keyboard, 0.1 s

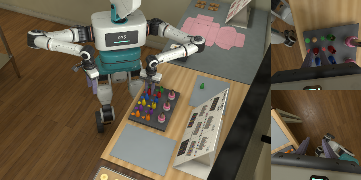R -228 1047 1041, 0 100 0, -53 0 85, 57. L 114 1191 1156, 0 100 0, 92 0 -38, 27. Base. Camera 1223, 1 71 70, 100 -2 0

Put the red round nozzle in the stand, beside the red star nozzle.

L> z15
